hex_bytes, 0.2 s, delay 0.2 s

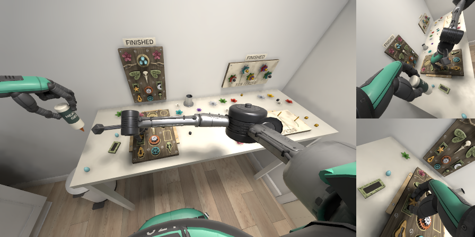R -171 453 324, -1 100 -1, -21 1 98, 20, tips 15 29 125, 23 65 125, 6 64 126, -10 40 66, -21 40 59. L -343 247 267, 12 98 14, -63 19 -75, 28, tips 16 -26 124, 24 -68 125, 6 -69 125, -10 -43 56, -22 -42 51. Base. Head -12 42. Camera 498, 1 72 69, 100 -1 0

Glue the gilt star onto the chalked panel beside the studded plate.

7FF7C077D8028016D0AD58027BA80180083F800800839800800800800800800800800800800800800800DD7800800800800800800800800800800800800800800800800800800800800
